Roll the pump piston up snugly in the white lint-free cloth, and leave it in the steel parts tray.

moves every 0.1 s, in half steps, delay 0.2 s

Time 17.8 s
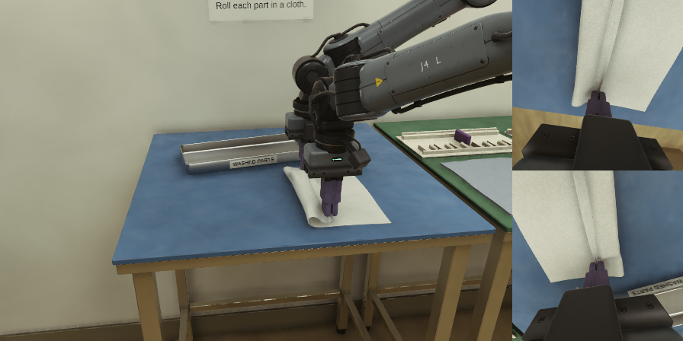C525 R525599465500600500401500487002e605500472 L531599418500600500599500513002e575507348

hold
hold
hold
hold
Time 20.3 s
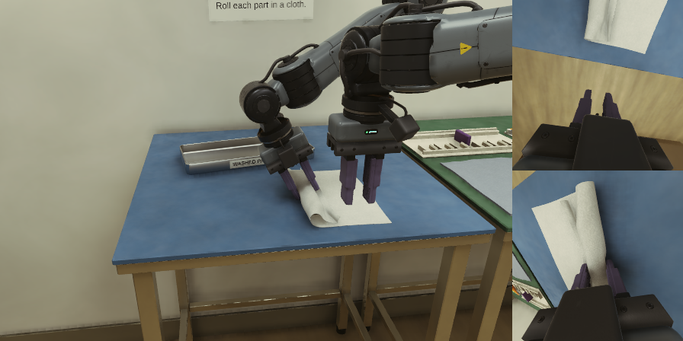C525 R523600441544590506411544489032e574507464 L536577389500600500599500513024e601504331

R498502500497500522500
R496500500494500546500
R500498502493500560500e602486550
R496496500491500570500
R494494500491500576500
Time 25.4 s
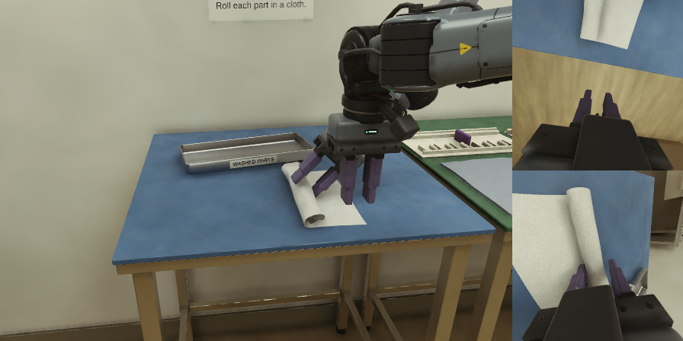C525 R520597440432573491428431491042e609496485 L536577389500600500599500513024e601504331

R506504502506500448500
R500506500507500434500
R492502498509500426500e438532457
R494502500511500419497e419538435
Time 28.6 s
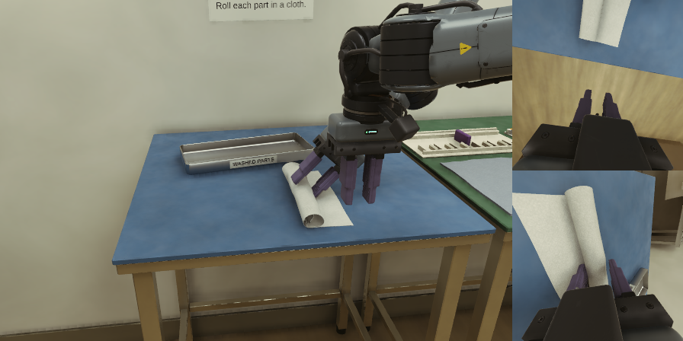C525 R520597440432573491428432491047e609496484 L536577389500600500599500513024e601504331

R506502502506500450500
R498506500507500434500
R492504496509500424500
R494500500511500421497
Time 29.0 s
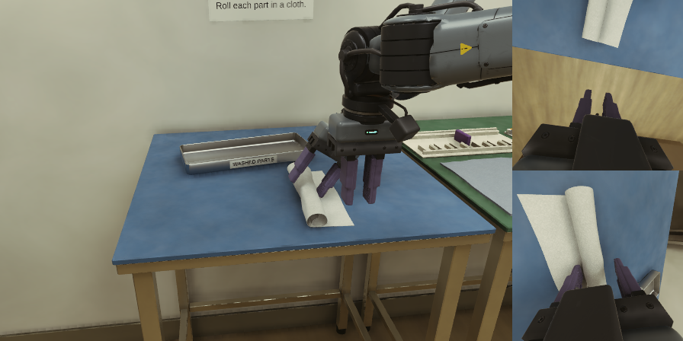C525 R522597440457590495411456489060e605499484 L537577389500600500599500513024e601504331

R496500500511500419500
R500502500511500421500
R506502498507500436500
R514506499506500450485
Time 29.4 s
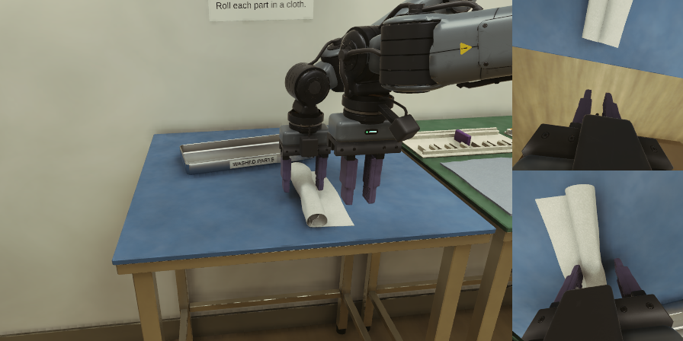C525 R521598441514599502402514488057e585506470 L537577389500600500599500513024e601504331

R516508501503500472500
R506504500502500492477
R504504500
R498504500500500500500
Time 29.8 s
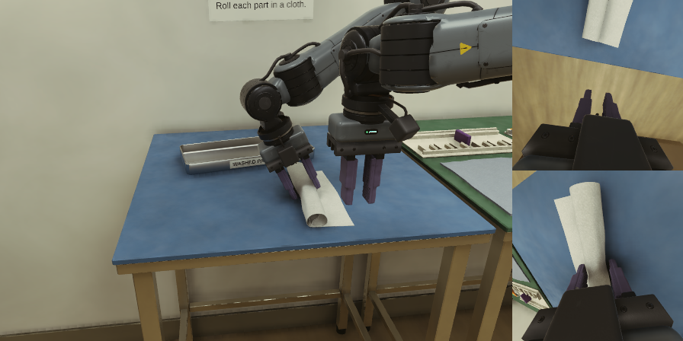C525 R523599440543590505410543489042e575507464 L536577389499600500599501513024e601504331

hold
hold
hold
R498502500497500522500
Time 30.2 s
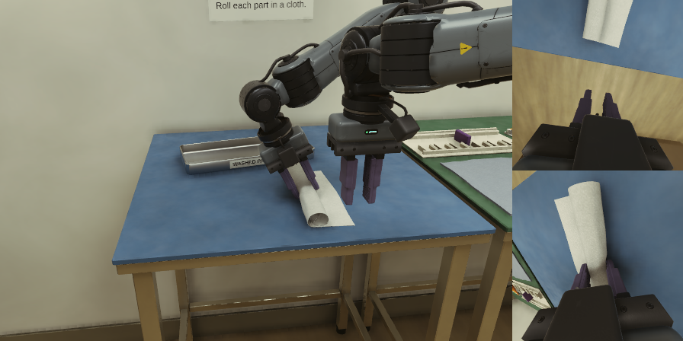C525 R523599441544590506411544489032e574507464 L536577389500600500599500513024e601504331

R496502500494500544500
R500500502493500560500e600486550
R496496500491500570500
R494496498491500576500
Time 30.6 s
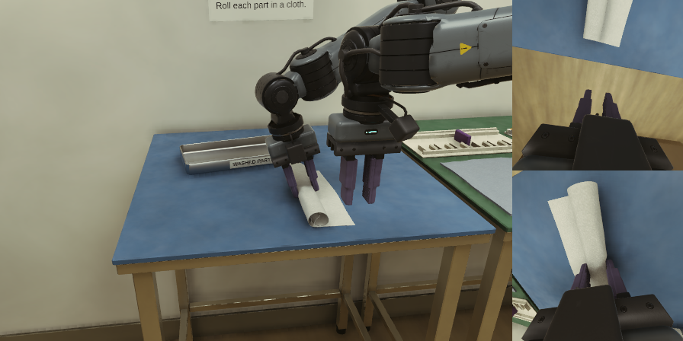C525 R522599441516599502402516488033e588505471 L537577389500600500599500513024e601504331

R494494498489500579500e579464563
R494494498489500575500
R496496498491500568500
R496496500492500554500
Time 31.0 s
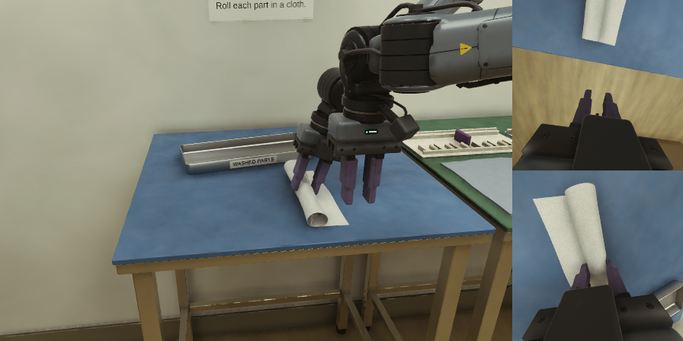C525 R521598440465594496407465488033e603500482 L536577389500600500599500513024e601504331

R498496500496500538510
R498496498497500522500
hold
hold
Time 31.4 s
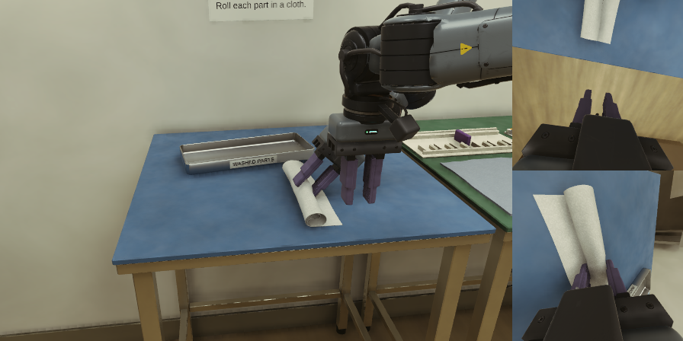C525 R521598440432573491427432491032e609497485 L537577389500600500599500513024e601504331

hold
hold
R504502502502500496511
R506500502503500484500
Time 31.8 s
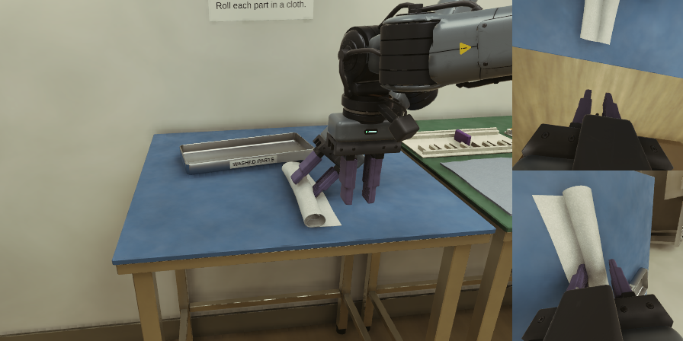C525 R520597440432573491428431491042e609497485 L536577389499600500599500513024e601504331

R512502503505500466509
R506502502506500448500
R500506500507500434500e463522478
R492504498509500426500
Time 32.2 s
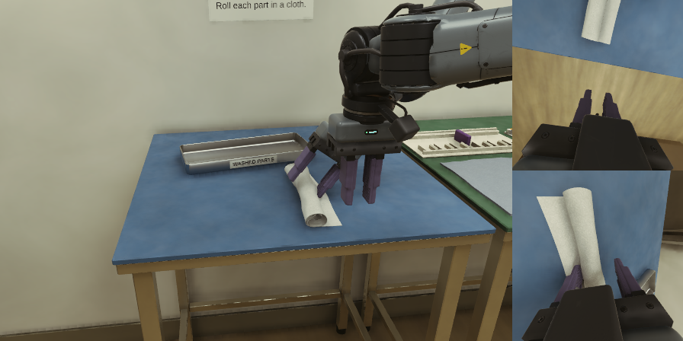C525 R522597440451587494413451490061e608497486 L537577389500600500599500513024e601504331

R494502498511500419497
R496500500511500419500
R500500500509500424500
R508504500507500434488
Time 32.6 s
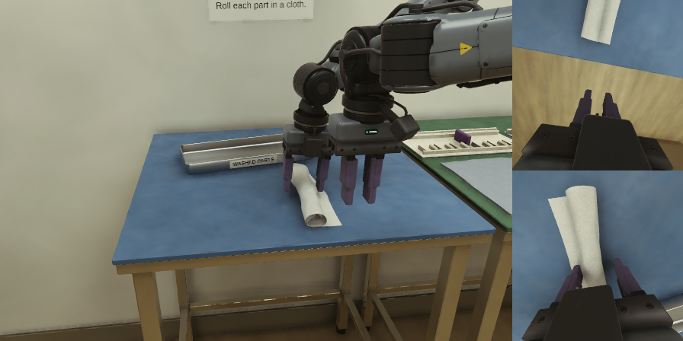C525 R520598440507600501401507488060e591505474 L536577389499600500599501513024e601504331

R514506499506498450485
R514506499505498472500
R508506502502500490478
hold
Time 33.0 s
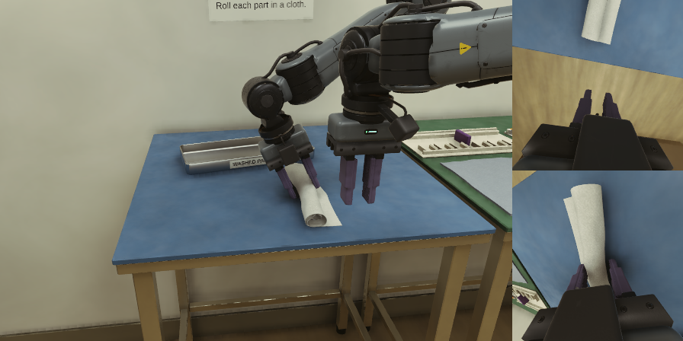C525 R522599440542591505410542488043e576507465 L536577389499600500599501513024e601504331

R500504500
hold
R500504500
hold
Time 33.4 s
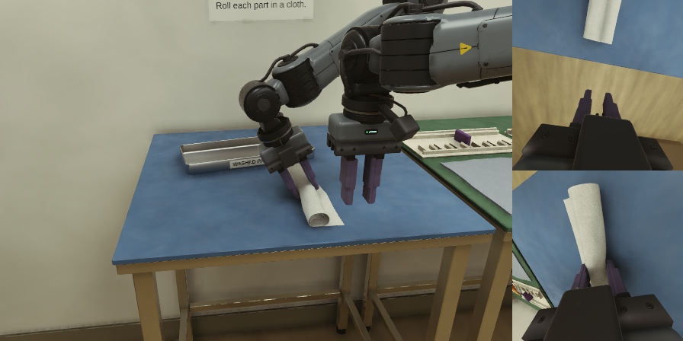C525 R523599440544590505411544489033e574507464 L536577389500600500599500513024e601504331

hold
R498504500497500522500
R496502500494500546500
R500500502493500562500e602486554
R496498500491500572500
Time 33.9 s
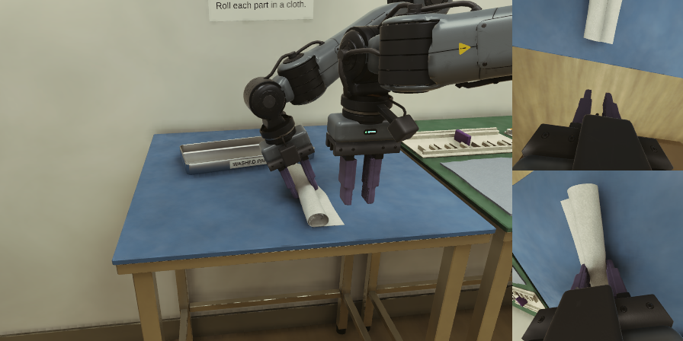C525 R522599440529596504405529488033e582506468 L536577389500600500599500513024e601504331

R494496500489500577500
R494496498489500579500e579464561
R494496498489500577500
R496496498491500568500
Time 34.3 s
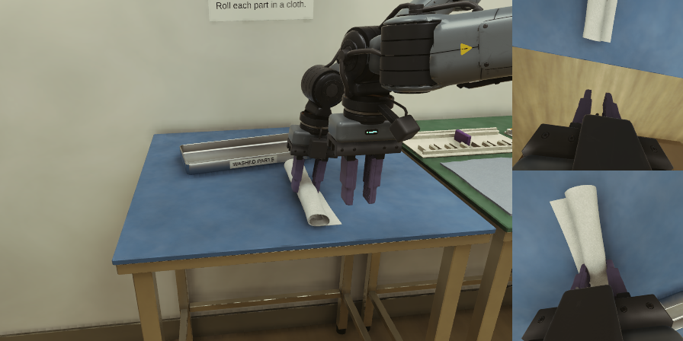C525 R522598441479598498403479488033e599502480 L537577389500600500599500513024e601504331

R496496500494500554500
R498496498496500538510
R498496498497500520500
R498496500498500506500
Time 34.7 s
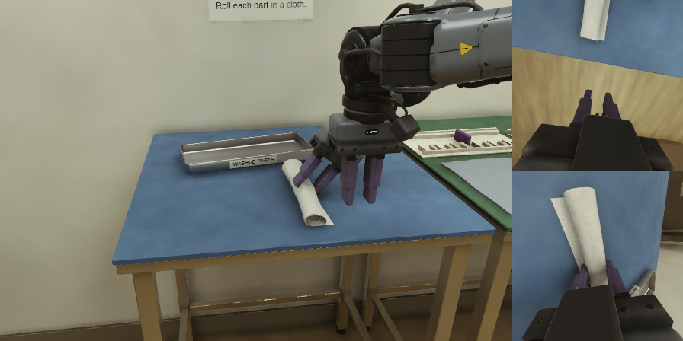C525 R521598440437577492424436490032e608497485 L537577389500600500599500513024e601504331

hold
hold
hold
R504502500502500496511
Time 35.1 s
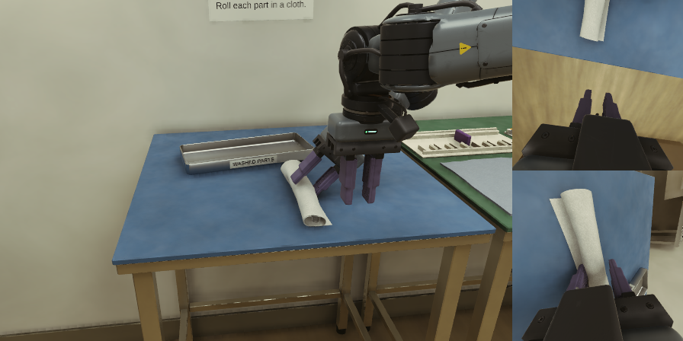C525 R520597440432573491428432491042e609497485 L536577389500600500599500513024e601504331

R506500502503500484500
R514502501505500468509
R506504502506500452500
R500508500508500442500
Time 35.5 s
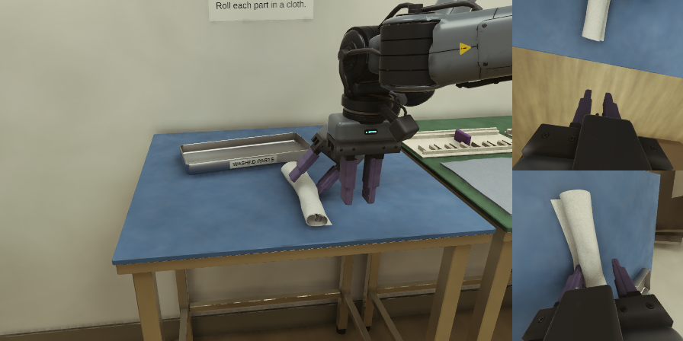C525 R521596440438578493423438490057e609496486 L536577389500600500599500513024e601504331

R494508498507500440500
R498512500507500440496
R502514502506500450500
R506514500504500462490
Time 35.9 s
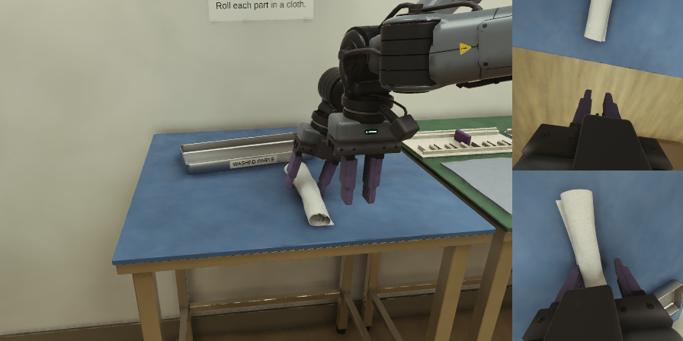C525 R521599440481598498402481488060e599501481 L536577389499600500599501513024e601504331

R508512500503500476500
R504510502502500492460
R502508502500500498460
R500504500500500500463
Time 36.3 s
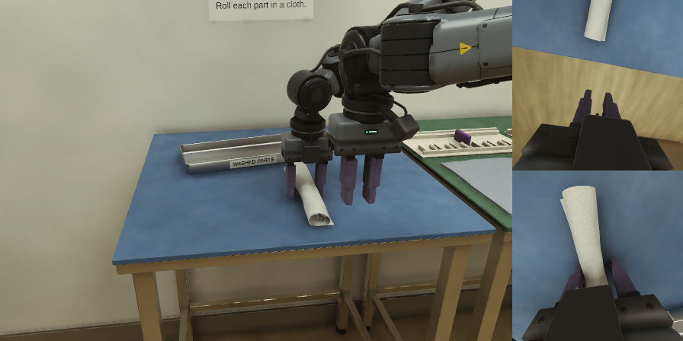C525 R522601440500600500401500488044e594504476 L536577389499600500599501513024e601504331

hold
hold
hold
hold
R498476504500506500500
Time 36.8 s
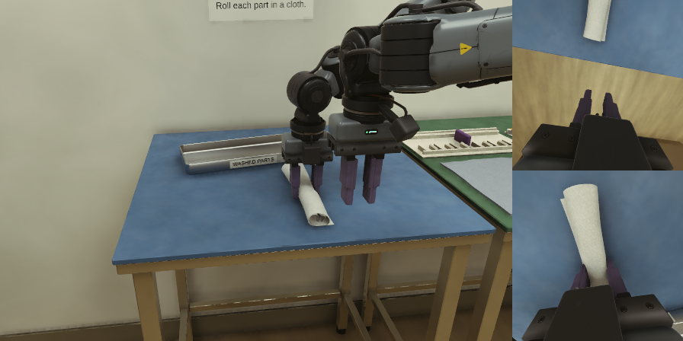C525 R522602440500600500401500488033e593504476 L536577389500600500599500513024e601504331

R496450506500512500500
R491434514500518500500
R485428523500524500500
R478448537500534500500
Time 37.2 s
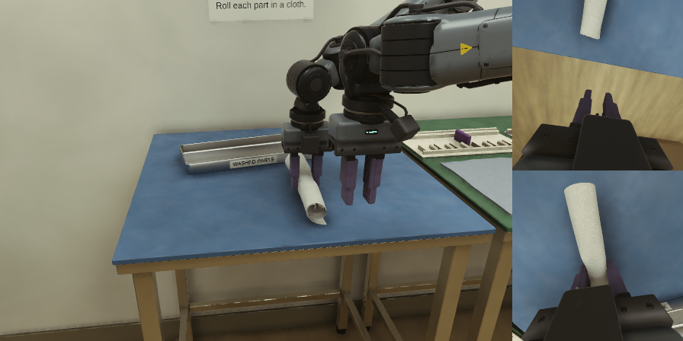C525 R522595441500600500400500494033e595503477 L537577389500600500599500513024e601504331

R468472549500544502500
R462488558500550502500e498504456
R461494564500550500500e486506455
R461498564500550500500
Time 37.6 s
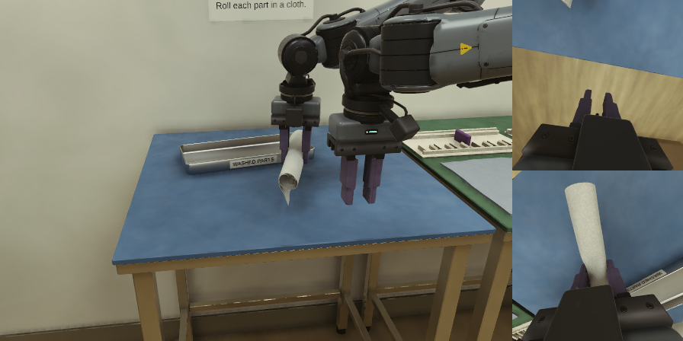C525 R516585451500600500403500523033e598502476 L537577389500600500599500513024e601504331

R459498568502550500500
R461498566500550500500
R461498564500550500500
R461498566502550500500
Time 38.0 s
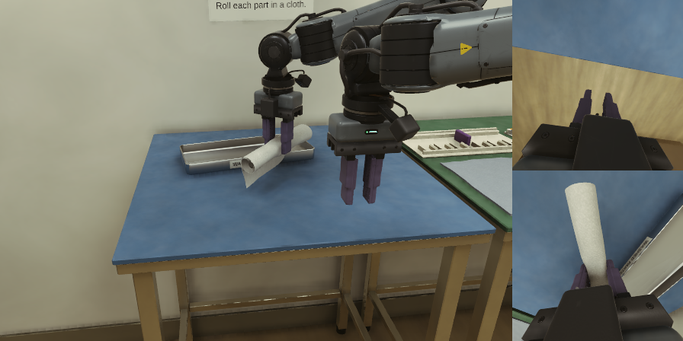C525 R506585467500600499422500562033e592504464 L536577389500600500599500513024e601504331

R459498568502550500500
R461502566500548500500
R461508564500544500500
R464514558500536500500
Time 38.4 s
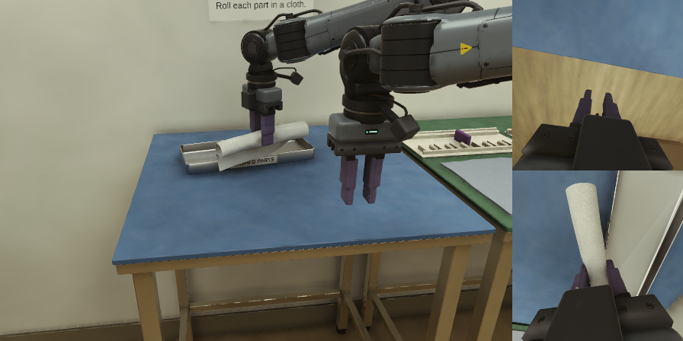C525 R499585480500600500447500585033e584506462 L537577389500600500599500513024e601504331

R470514547500526500500
R485508527502514500500
hold
hold
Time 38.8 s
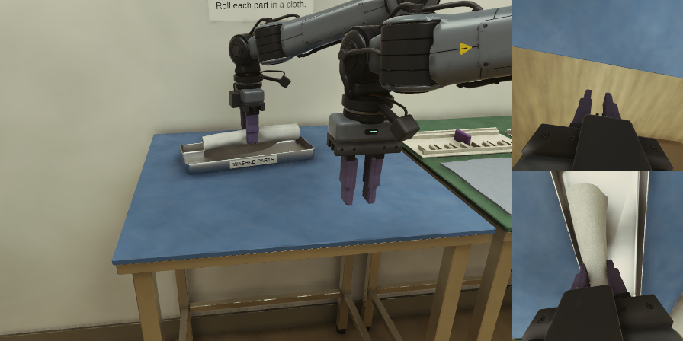C525 R491589492500600500470500596033e571507461 L536577389499600500599501513024e601504331

R498498500
hold
hold
hold
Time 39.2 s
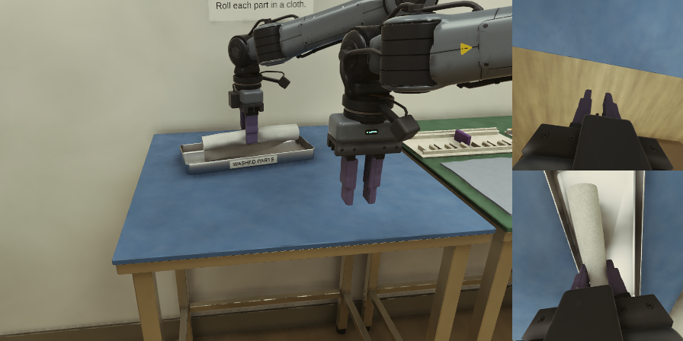C525 R492589492500600500470500596033e571507462 L536577389500600500599500513024e601504331

hold
hold
hold
hold
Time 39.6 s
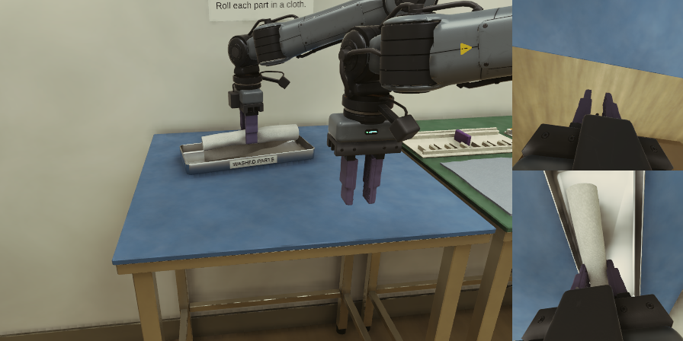C525 R492589492500600500470500596033e571507462 L537577389500600500599500513024e601504331

R498512504
R498528506
R496534508
R496534510
R497526512
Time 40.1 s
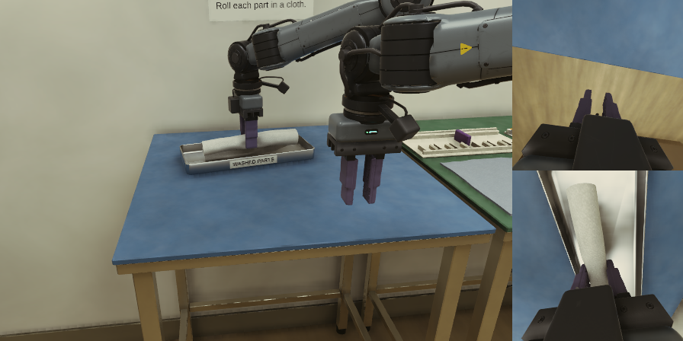C525 R491593493500600500470500595033e569507461 L536577389500600500599500513024e601504331

R497516514
R495512516
R495514516500500500521
R496510510
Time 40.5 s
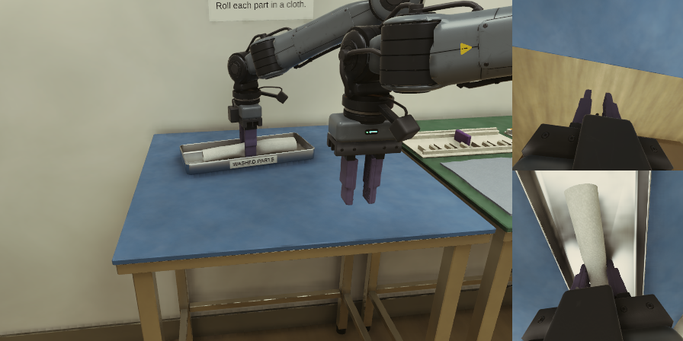C525 R491599495500600500470500596033e565507462 L537577389500600500599500513024e601504331

hold
hold
hold
hold
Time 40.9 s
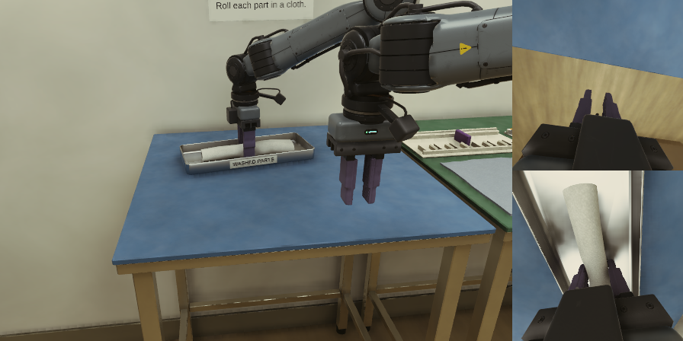C525 R490601497500600500470500595046e563507463 L536577389500600500599500513024e601504331

hold
hold
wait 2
R500474500
R500446500
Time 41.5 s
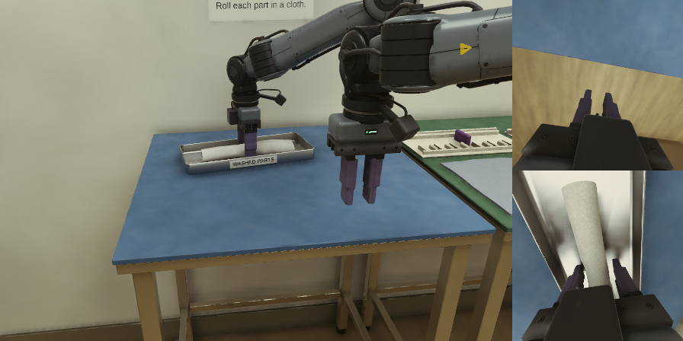C525 R490601497500600500470500595054e563507463 L536577389500600500599500513024e601504331

R500428500
R500418500
R502422500
R502438500
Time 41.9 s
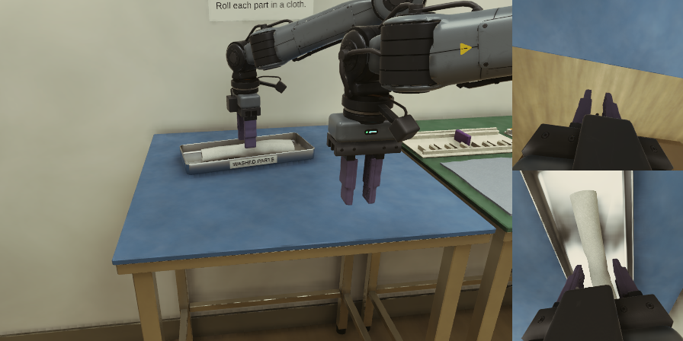C525 R490588497500600500470500596054e569507464 L536577389500600500599500513024e601504331

R500466500
hold
hold
R500500500
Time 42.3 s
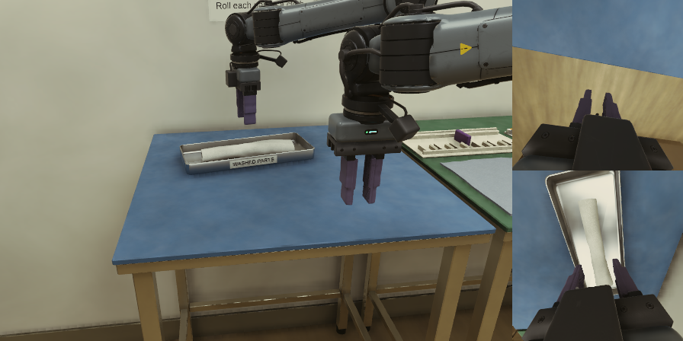C525 R490577497500600500470500596054e572507467 L536577389500600500599500513024e601504331

hold
hold
hold
hold
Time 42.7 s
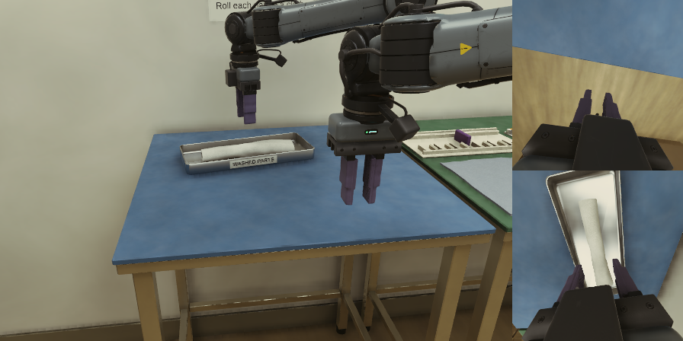C525 R490577497500600500470500596054e572507467 L536577389500600500599500513024e601504331

hold
hold
hold
hold
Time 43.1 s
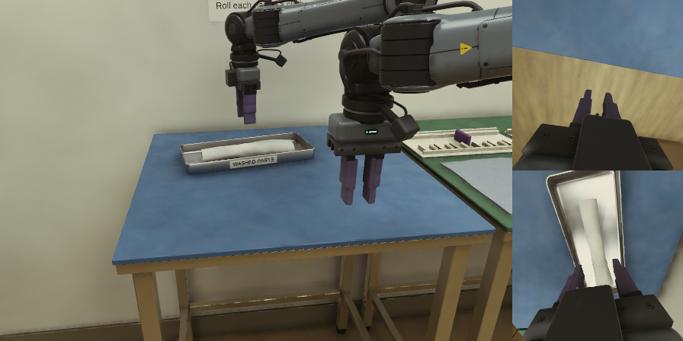C525 R490577497500600500470500596054e572507467 L536577389500600500599500513024e601504331

done
